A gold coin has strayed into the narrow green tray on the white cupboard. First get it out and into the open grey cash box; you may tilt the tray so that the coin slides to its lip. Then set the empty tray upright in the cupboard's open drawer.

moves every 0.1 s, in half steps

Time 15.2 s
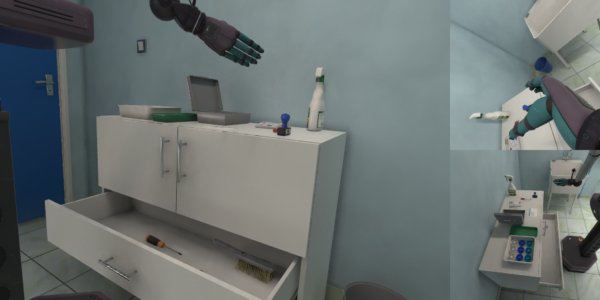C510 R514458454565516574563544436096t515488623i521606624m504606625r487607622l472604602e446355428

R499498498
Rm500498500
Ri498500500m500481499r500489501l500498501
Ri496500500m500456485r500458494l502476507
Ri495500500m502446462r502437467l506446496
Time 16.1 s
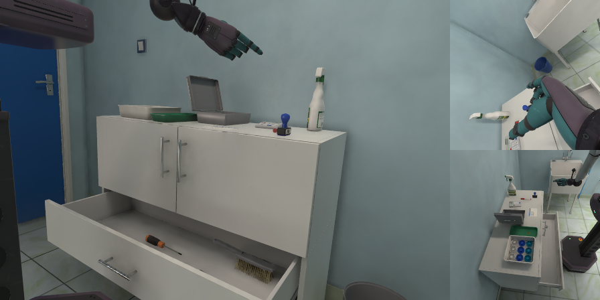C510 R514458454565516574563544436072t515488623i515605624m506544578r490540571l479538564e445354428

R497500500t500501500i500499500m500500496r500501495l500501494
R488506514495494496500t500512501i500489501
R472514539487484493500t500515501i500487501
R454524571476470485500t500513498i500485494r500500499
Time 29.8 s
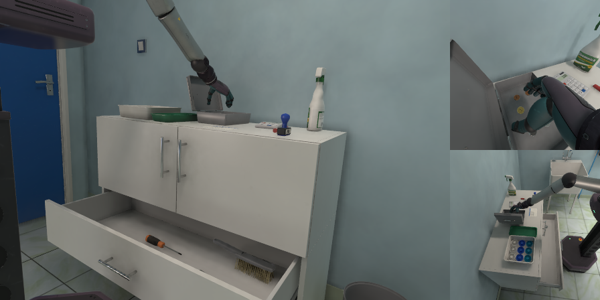C510 R494501585489583555597497525077t515501624i521592625m504592625r488594622l472593608e430404495

R427464402498528504500t500512500i500488500m500488500r500489500l500489501
R424462397498530504500t500512500i500488500m500488500r500488500l500488500
R418468404496534505500t500511500i500489500m500488500r500488500l500489500
R410478415495538506500t500510500i500488500m500488500r500488500l500489500
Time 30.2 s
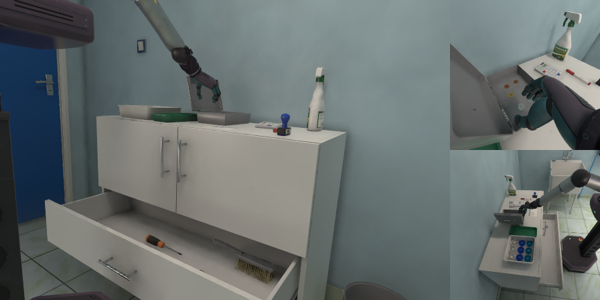C510 R480495567497584555600500505043t515517625i521575626m504575625r488576622l473575609e409389498

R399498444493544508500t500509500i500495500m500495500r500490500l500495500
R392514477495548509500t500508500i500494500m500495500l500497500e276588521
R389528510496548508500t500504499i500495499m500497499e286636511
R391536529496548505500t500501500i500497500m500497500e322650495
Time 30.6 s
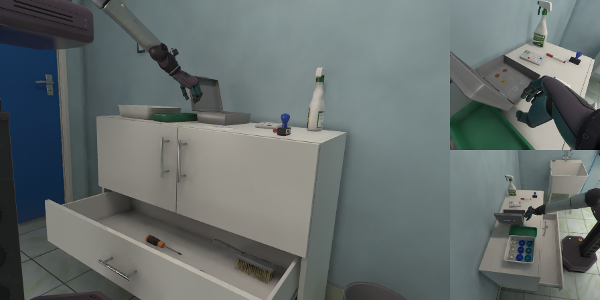C510 R462497563507585552597505478028t515525624i521567625m504568625r488568622l473570609e374399501

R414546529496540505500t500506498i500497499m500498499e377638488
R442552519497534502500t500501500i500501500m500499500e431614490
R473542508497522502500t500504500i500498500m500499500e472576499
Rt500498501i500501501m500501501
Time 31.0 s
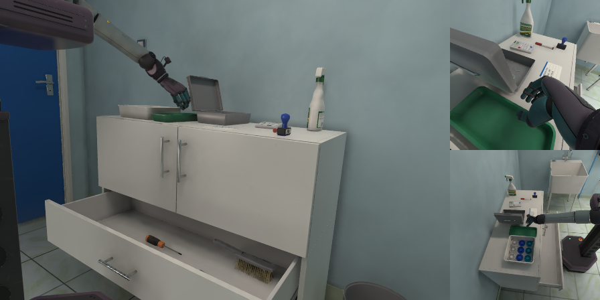C510 R453505567515586548591506460023t515528624i521566625m504567625r488568622l473570609e358419500

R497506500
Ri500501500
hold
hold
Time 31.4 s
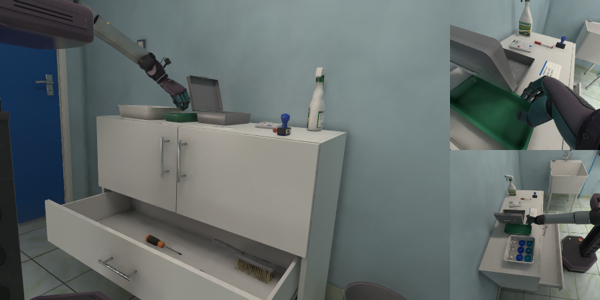C510 R452506567515587548591506459026t515526624i521567625m504568626r488568622l473570609e358421500

R500498497
R510506497
R528520496
R534536499
R530550502
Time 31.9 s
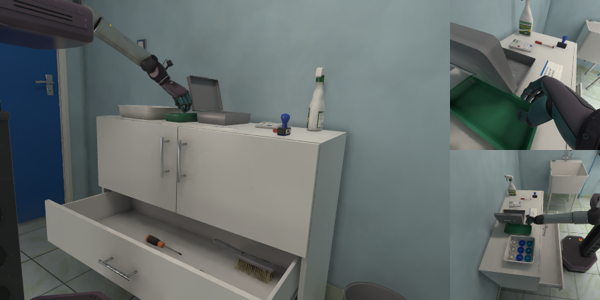C510 R456509567515587548591506459026t515526624i521567625m504568626r488568622l473570609e361423501

R516554508
R510552507
R506536505
R504520502
